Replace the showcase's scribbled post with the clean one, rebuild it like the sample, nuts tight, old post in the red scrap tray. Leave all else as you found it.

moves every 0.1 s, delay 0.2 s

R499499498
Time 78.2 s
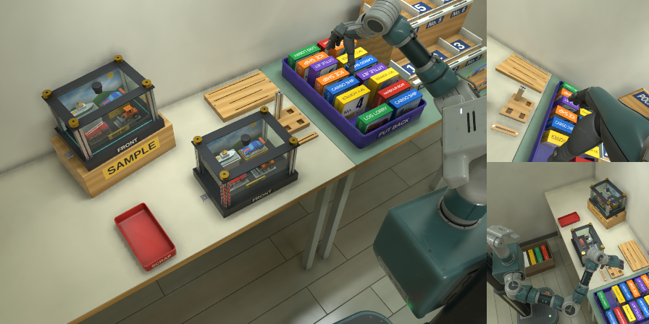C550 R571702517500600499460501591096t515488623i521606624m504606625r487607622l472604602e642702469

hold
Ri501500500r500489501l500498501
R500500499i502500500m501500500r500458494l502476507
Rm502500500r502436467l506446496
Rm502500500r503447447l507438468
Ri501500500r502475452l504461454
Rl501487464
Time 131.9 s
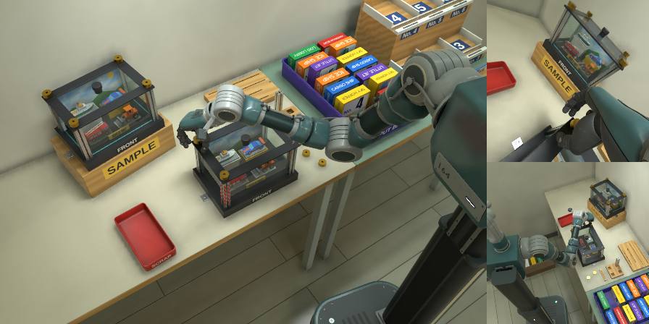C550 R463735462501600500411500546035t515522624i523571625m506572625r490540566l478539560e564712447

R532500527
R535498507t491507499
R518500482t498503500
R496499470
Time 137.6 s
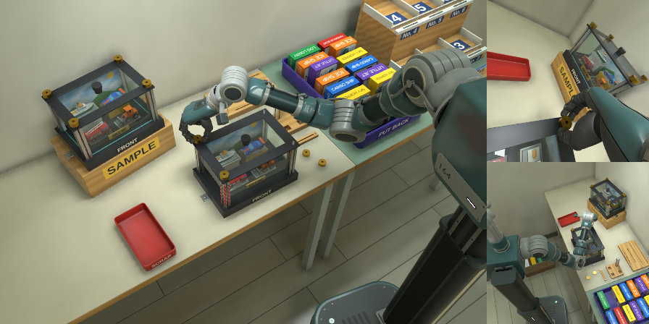C550 R468734467500600500400500499018t516531624i524563625m506564625r490540563l479540557e571707462

R500478491500503500500r500500497l500500498
R497482478500513500500l500500498
R494490464500522500500
R490498449499530500500r500501498l500501498
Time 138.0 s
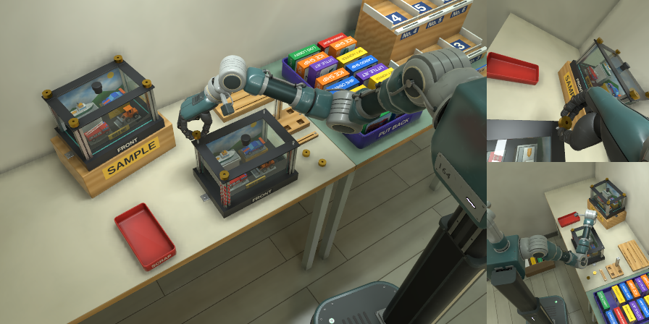C550 R467727465500600500400500495018t515530624i524562625m506564625r490540560l479540555e568706462

R488505441500534500500
R488518442500534500500
R490532450500530500500r500501498l500501498
R494549467500521500500
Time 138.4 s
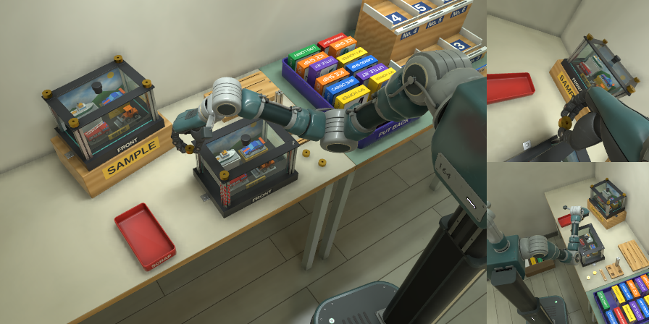C550 R463728443500600500407500538018t515530624i524562625m506564625r490541558l478541552e560713442

R497559482500512501500
R499566493r499502499
R500566498
R501560500
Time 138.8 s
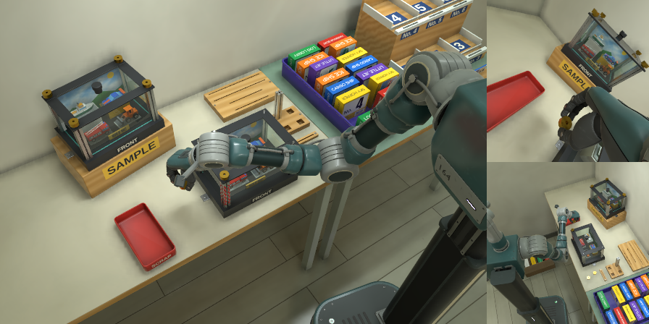C550 R460753431500600499421500561018t515530624i524562625m506564625r490542556l478542551e561716429

R501551500
R501537500
R501523500
R501510501
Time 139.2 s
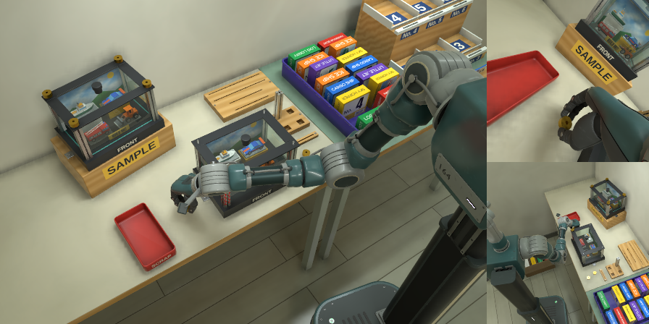C550 R460773431500600499420500561018t515530624i524562625m506564625r490543555l478542551e562717427

hold
R502499500
hold
Rt500512496i499494498m500494497
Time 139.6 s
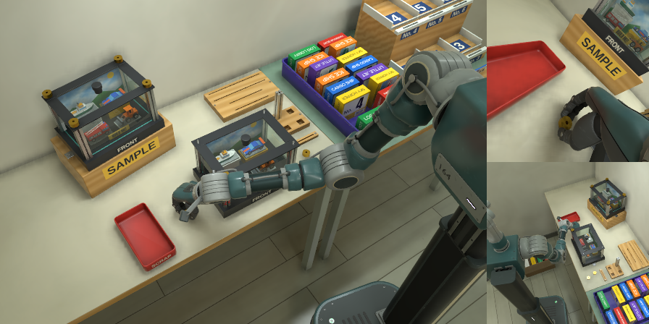C550 R460777431500600499420500561018t515530624i524562625m506564625r490543555l478542551e562717427

R501499500500501500500t500504499i500498499m500498499
Rt500499500i500501500m500501500
R501499499500501500500t500499500i500502500
Rt500499500i500502500m500502500
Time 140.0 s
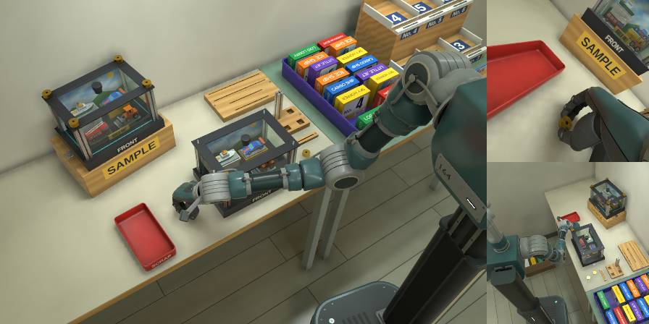C550 R460777431500600499421500561020t515529624i524563625m506564625r490543555l478542551e562717427

Rt500498500i500502500m500503500
R501496500t500495500i500506500m500506500r500499501l500499501
R501486500t500494500i500506500m500506500r500499502
R501473500i500505500m500504500r500498506l500499504e500500506
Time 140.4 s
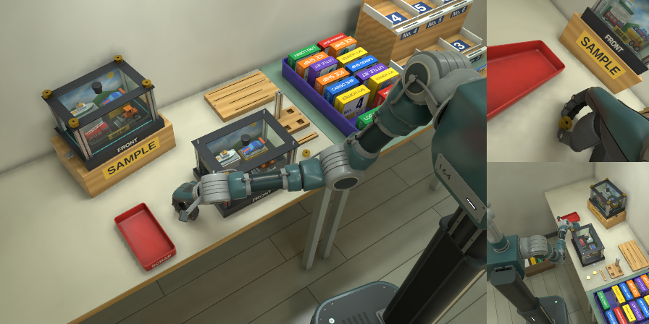C550 R460777431500600499421500562026t515526624i524566625m506568625r490543556l478541551e562717426

R502457500r500499504e499499508
R502444500i500501500r500498507l501499506
R502436499
R504433500r500499505l501499504
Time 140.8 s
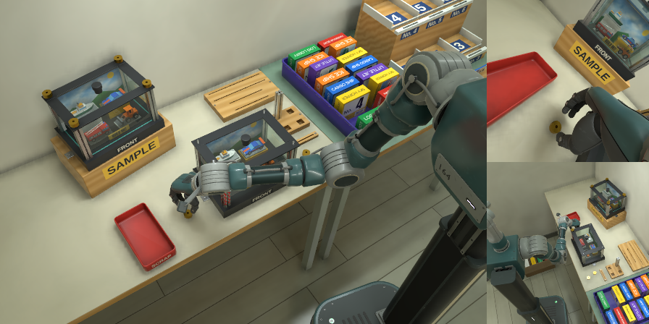C550 R460761431499600499421500562034t515522624i524571625m506572625r490541561l478540555e563717429

R512435503
R523440507
R539453511
R551468515e527507518
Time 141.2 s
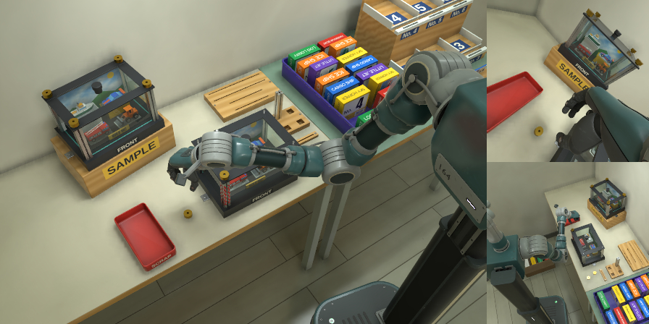C550 R464734432499600499421500562035t515522624i524571625m506572625r490540566l478539559e561716431

R557484517e539509520
R555496517
R542511512
R526521507501500499500
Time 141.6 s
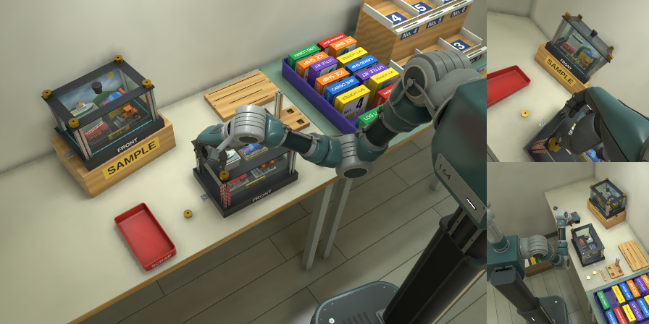C550 R488726440499600499421500562035t515522624i524571625m506572625r490540566l478539559e576719437

R512525503
R505523501
R501514500
hold
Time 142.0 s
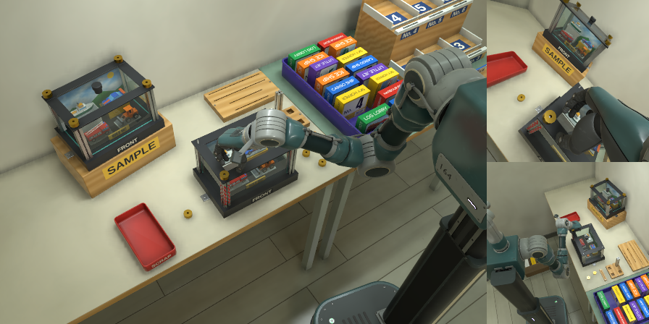C550 R493735441500600500421500562035t515522624i524571625m506572625r490540566l478539559e587721438

hold
hold
R508499495
R512500489499500500500e509501500
R504500479e499500501
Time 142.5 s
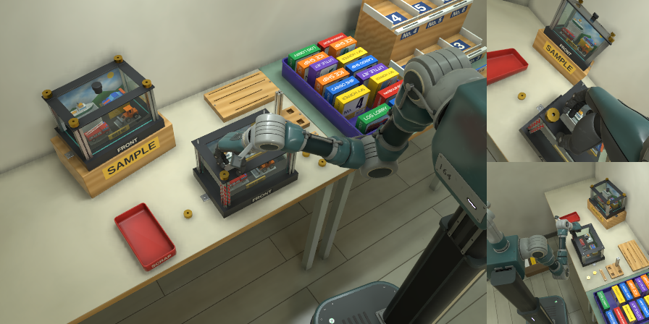C550 R492736441500600500421500562035t515522624i524571625m506572625r490540566l478539559e588721438

R490499472e483498501
R480499468e474498495
R475499467i501494500
R473500488i501489499
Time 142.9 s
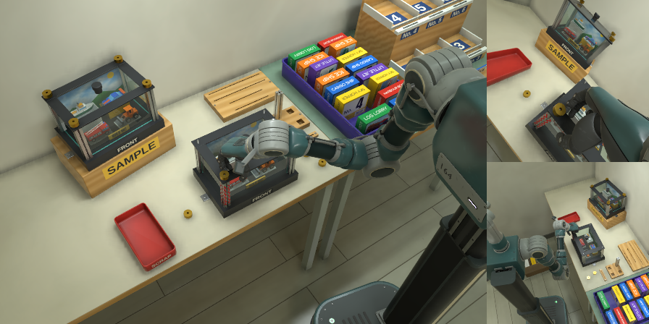C550 R492736435500600500422500563040t515522624i522581626m506572625r490540566l478539559e584720437

R476500516i500497500m501491498
R497499538i501500500m500497499
R521499541m500499500
R538499519t499501500i500501500
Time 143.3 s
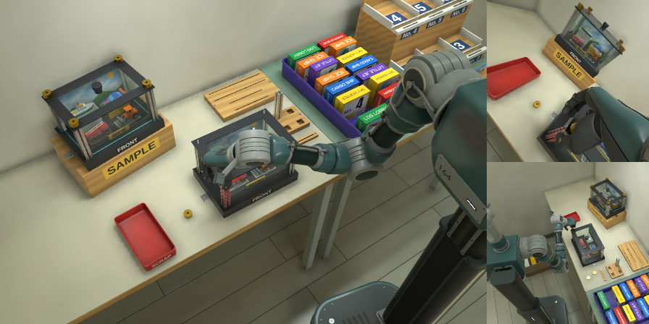C550 R482736435500600499421501562035t516521625i524570625m506571625r490540566l478539559e577719438

R539499497t492508499m500501500
R518500476
R493500469t500501500
R478500468e473501486
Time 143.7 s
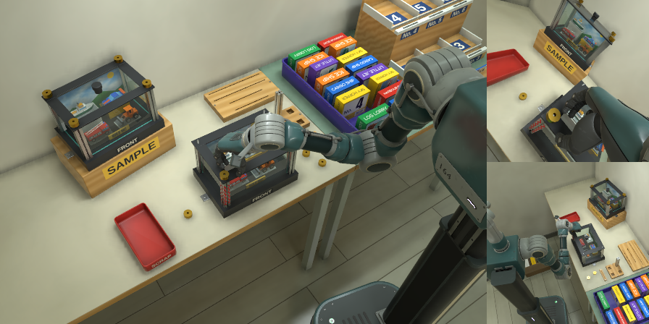C550 R496736439500600499421500562035t515522624i524571625m506571625r490540566l478539559e589720440

R473499467
R472500488i501489499
R476500515m501491499
R497499538i500499500m500497500
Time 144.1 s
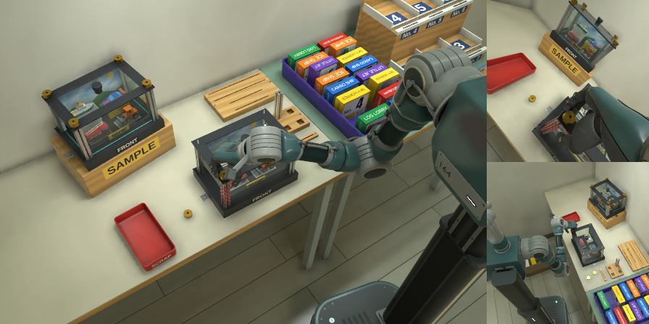C550 R487736428500600499422500562037t515522625i524573626m506576626r490540566l478539559e578720435

R521499541i500501500m500499500
R538499519
R539499497t491507499m500501500
R518499476
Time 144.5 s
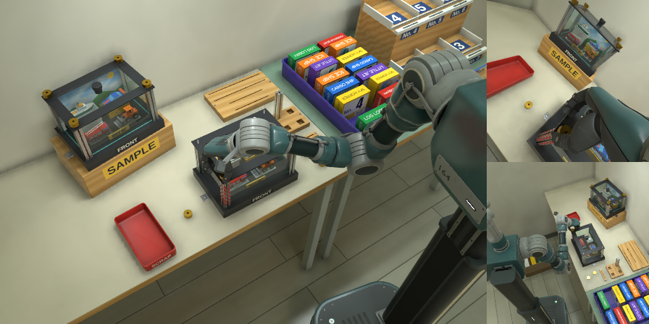C550 R490736441500600499421501562037t517519625i524571625m506571625r490540566l478539559e585719441

R493499469t499501500
R478500468e474501486
R473500467
R472500488i501489499
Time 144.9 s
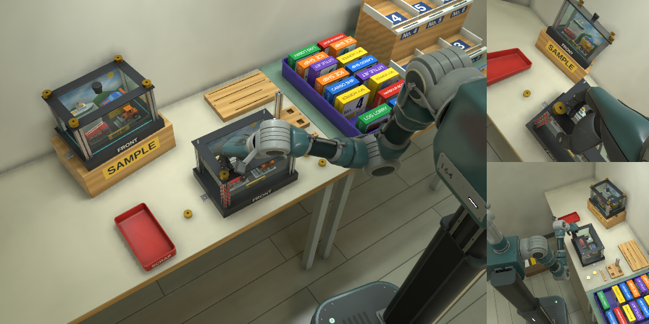C550 R493735435500600500422500563039t514522624i522581626m506572625r490540566l478539559e584721437

R476500515m501491499
R497499538i500499500m500497500
R521499541i500501500m500499500
R538499519
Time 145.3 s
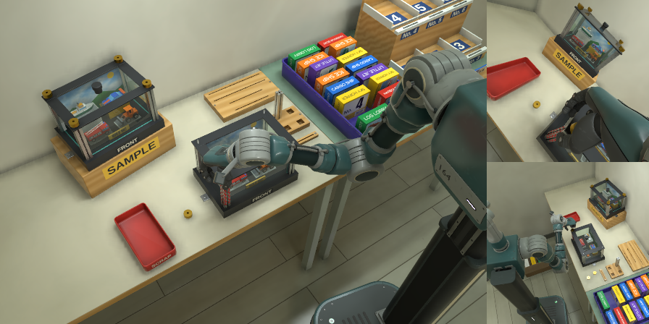C550 R482736433500600500421500562034t514522625i524570625m506572625r490540566l478539559e577719438

R539499497t491507499
R518500476t498503499
R493499469e487502488
R478499468t501500500
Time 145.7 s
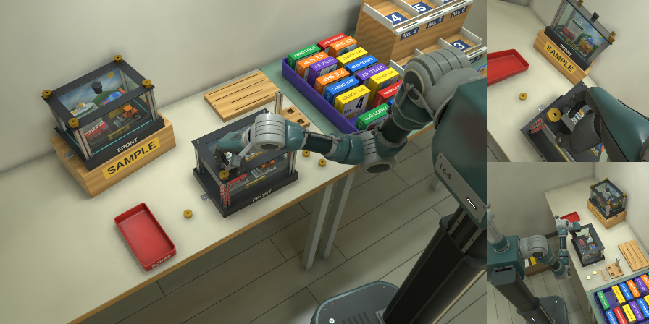C550 R495736439500600499421500562035t514522625i524572625m506571625r490540566l478539559e589720439

R473500467
R472500487i501489499
R476500515i500497500m501491498
R497499538m501498499
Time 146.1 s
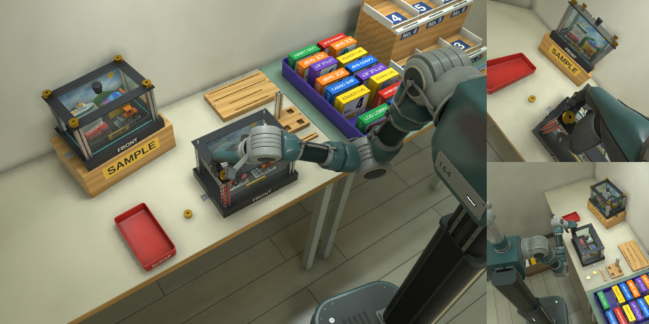C550 R487736428500600499422500562037t515522624i524573625m506576626r490540566l478539559e578720434

R522499541i500501500
R538499519m500501500
R539499497t491507499
R517500476t497503499e511503494
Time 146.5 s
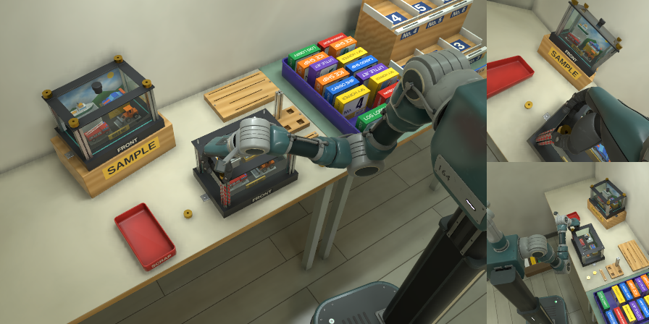C550 R488736440500600499421501562039t519517625i524571625m507571625r490540566l478539559e585720441

R492500469t500501500
R478499469
R474499467i501495500
R473500487i501489499
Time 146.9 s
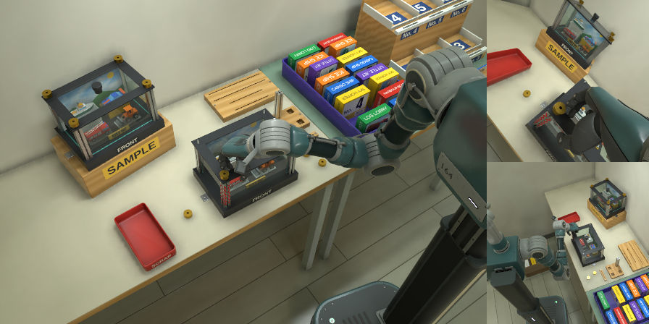C550 R493735435499600500422500563039t514522624i522581626m506572625r490540566l478539559e584721437

R476500515i500497500m501491499
R496499538m500497500
R521499541i500501500m500499500
R539499519m500501500
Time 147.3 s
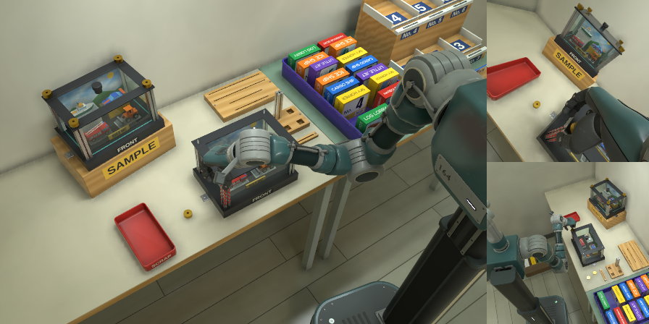C550 R482735433500600500421500562034t515522625i524571625m506571625r490540566l478539559e577719437

R540499497t491507499m500501500
R518500476t497503499
R492500470e487502488
R478499469e473500487
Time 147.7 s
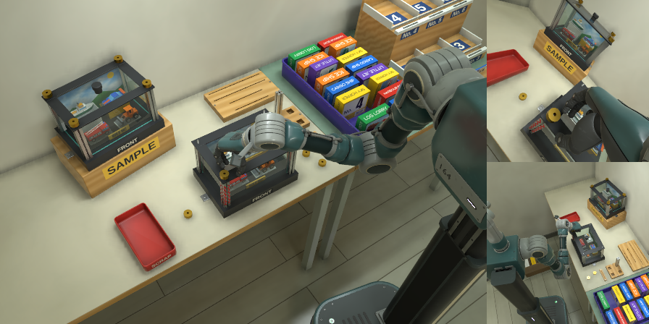C550 R496735439500600499421500562035t515522624i524571625m506572625r490540566l478539559e589721439

R473499467i502496500
R473500487i501489499
R476500515i501497500m501491498
R497499538m500497499
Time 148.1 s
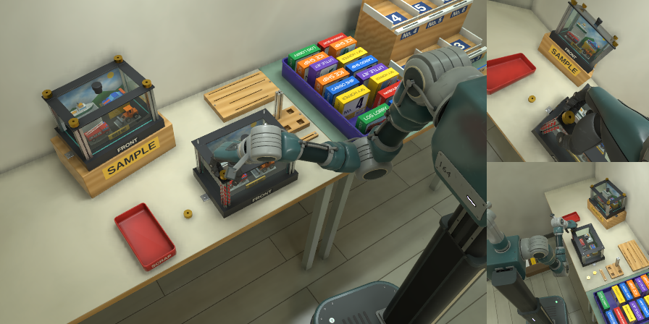C550 R487735429500600499422500562037t515522624i523573625m506576626r490540566l478539559e578720434

R521499541i500501500m500499500
R536500521t499500500m500501500
R535499500t492507499
R514500479t498503500
